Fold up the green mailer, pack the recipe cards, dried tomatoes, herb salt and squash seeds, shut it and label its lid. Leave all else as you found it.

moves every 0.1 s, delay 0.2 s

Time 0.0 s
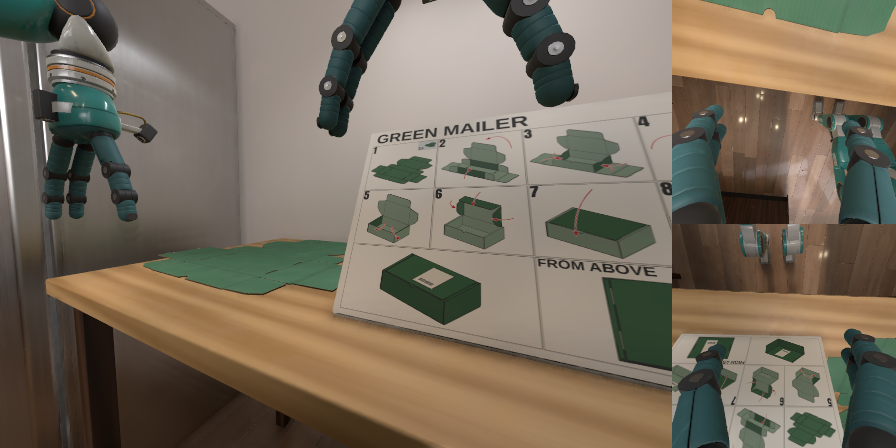C504 R517481296500600500408500539126t500425646i512574647m488574647e587433270 L422500328500600500593500462126t500575645i512426647m488426647e370455275 E522504

hold
R500498500e500502502 L500498500
R500492500e499504505 L500492500e499501502
R500484499501500500500e498501505 L501485500e499498503
R500478499e497497504 L501478500501500499500e499493503
R500472499e495490502 L500473499e500487502
R499476500e495487500 L500477500e500484501
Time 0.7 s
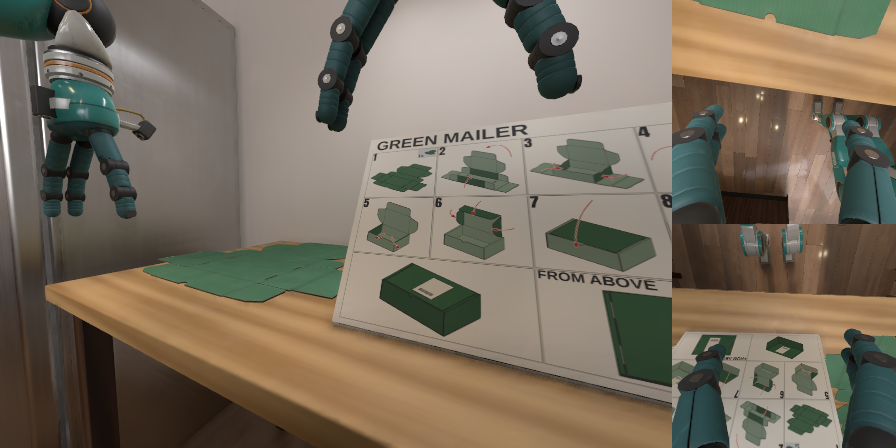C504 R517479295500600501408500539126t500425646i512574647m488574647e586438271 L422499327500600500593500462126t500575645i512426647m488426647e370458276 E522504

R499481500501500499500e496487499 L500481499e500482500
R500482500e497485497 L500481500e500480499
R500483499e498485496 L500483500501500500500e500479498
R500481499e497485495 L500482500e499477497
R500478499e496482493 L500478499e500472496
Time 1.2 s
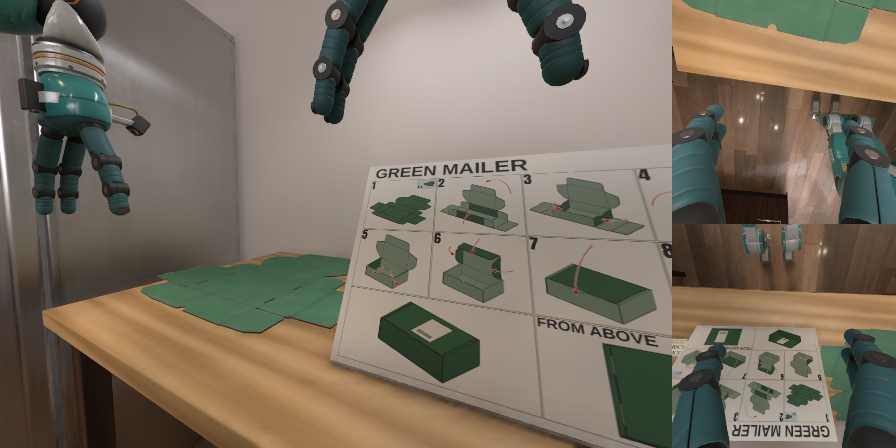C504 R516479293501600502408500539126t500425646i512574647m488574647e584443269 L421498326500600501593500462126t500575645i512426647m488426647e369461275 E522504

R500478500e496481492 L501478500e500468495
R499480500e495483491 L501481500e501467494
R500481500e495484490 L500481500500501500500e502464493
R500484501e495488489 L500484500e504458491
R501491501499500500500e494492488 L500490501499500500500e508448489
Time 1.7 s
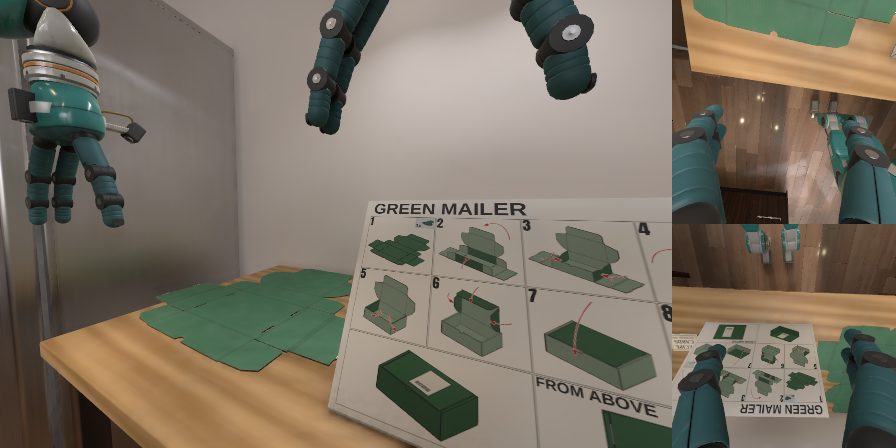C504 R516482291501600502408500539126t500425646i512574647m488574647e581448264 L421502324500600502593500462126t500575645i512426647m488426647e369461271 E522504

R501499503498500501500e495500491 L500497501498500500500e512450491
R501504503e498506498 L500503501
Re500507502 Le503495501
L500501501500500500500
L501495501501500500500
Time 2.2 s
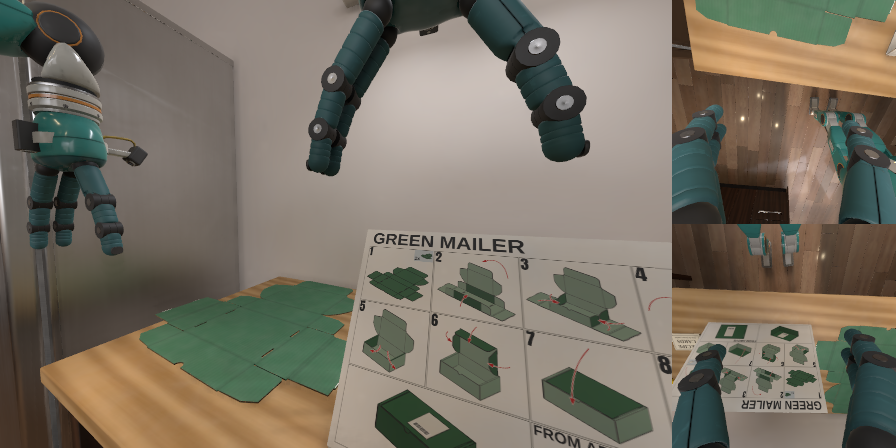C504 R516490292500600499408500539126t500425646i512574647m488574647e578456259 L420510324500600499592500462126t500575645i512426647m488426647e373448266 E522504

hold
E508506
E531523
E559544
E576556
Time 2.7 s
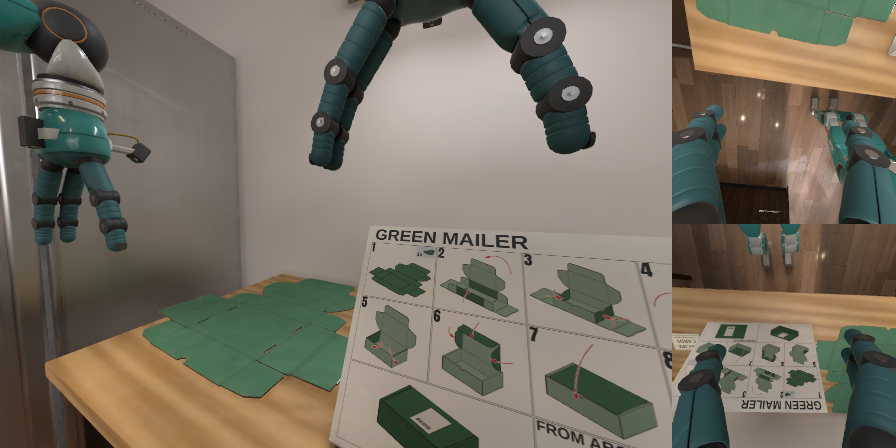C504 R517489292500600500408500540126t500425646i512574647m488574647e579456258 L422508325500600499592500461126t500575645i512426647m488426647e374446269 E523505

E571553
E546535
hold
hold
hold
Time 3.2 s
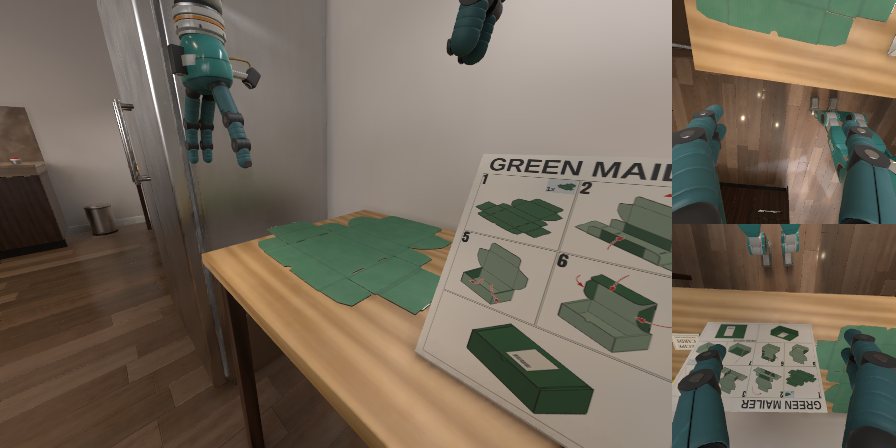C518 R537483283500600500426500567126t500425646i512574647m488574647e584450231 L458502345499600500575500433126t500575645i512426647m488426647e394441306 E542519

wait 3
E498500
E484500
E459500
E427500
E397499
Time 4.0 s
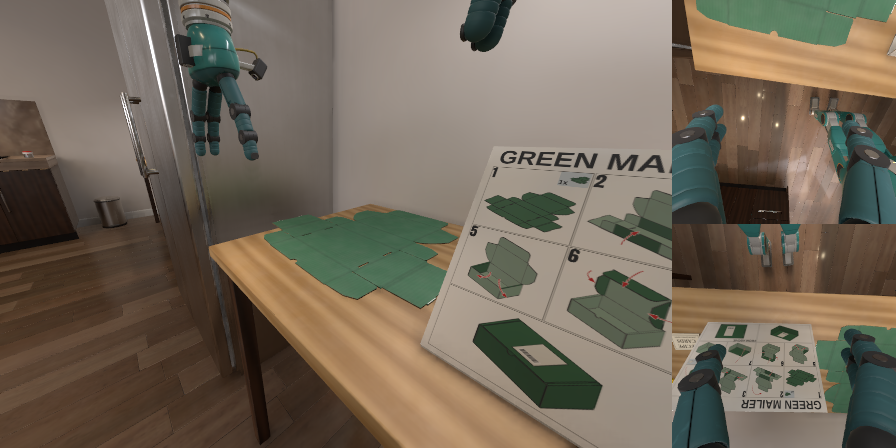C519 R537483283500600500426500567126t500425646i512574647m488574647e584450231 L458502345499600500575500433126t500575645i512426647m488426647e394441306 E542520

E372499
E354500
E346500
E347500
E357500
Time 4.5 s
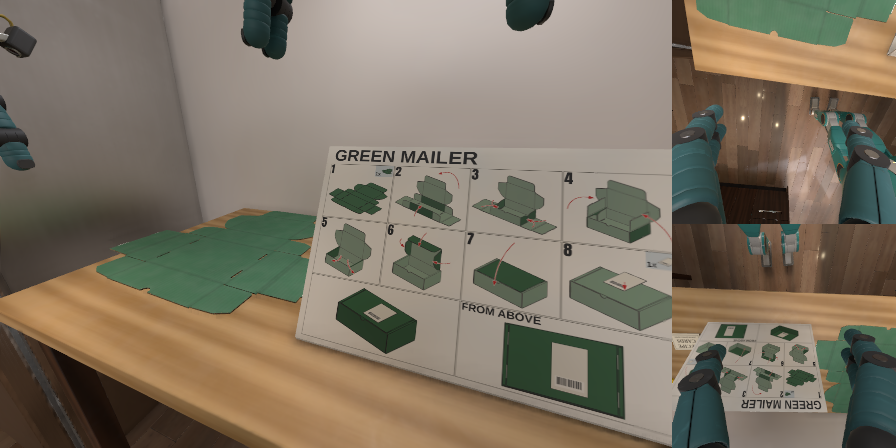C519 R502483293500600500402500518126t500425646i512574647m488574647e569450275 L402502305500600499598500483126t500575645i512426647m488426647e368441238 E510519

E378500
E405500
E439500
hold
hold
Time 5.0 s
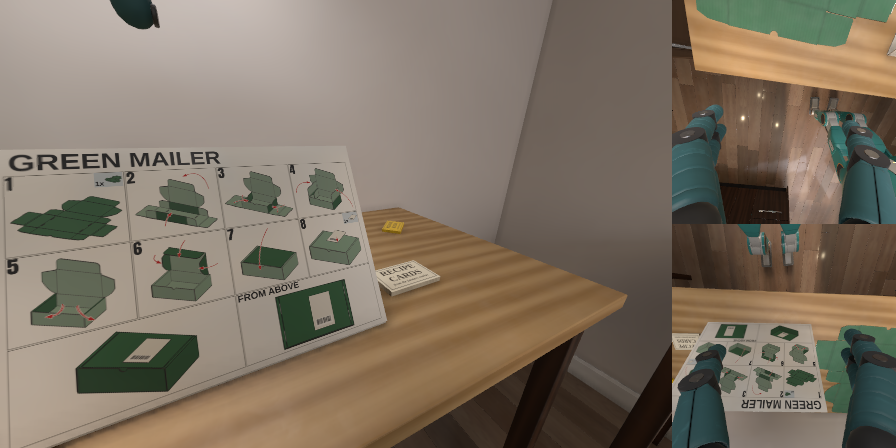C519 R457483277500600500415500447126t500425646i512574647m488574647e519450308 L375502218500600499584500553126t500575645i512426647m488426647e395441146 E468519

hold
hold
hold
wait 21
L499501499501499500500
L497502498501498500500
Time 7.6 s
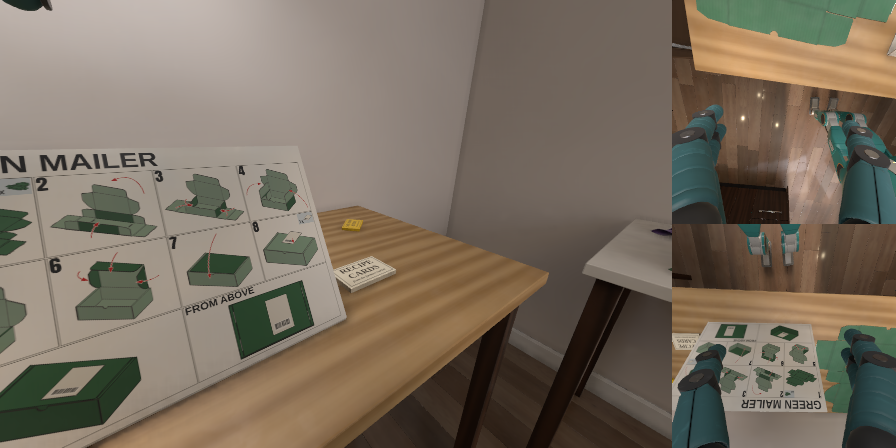C519 R451483271500600500421500438126t500425646i512574647m488574647e510450310 L377502204500600499578500562126t500575645i512426647m488426647e404441135 E461519

L495504497502497499500
L493505497503496499500
L492508497503496499500
L491510497503495499500
L490512498504494498500
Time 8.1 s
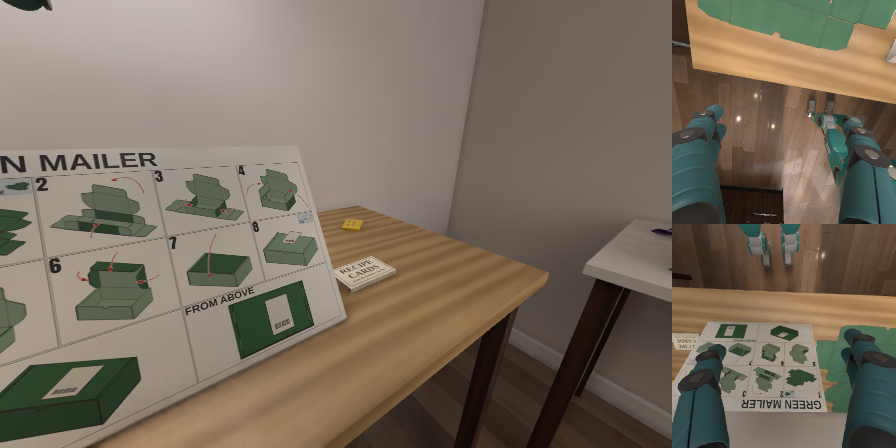C519 R451483271500600500421500438126t500425646i512574647m488574647e510450310 L375504203501600503575497566126t500575645i512426647m488426647e403445132 E461519

L490515499505494497500e496516495
L491518501505494497500e494520496
L492520506505495496500e493522498
L494523510504496496500e490524504
L496526514504496496500e489525507
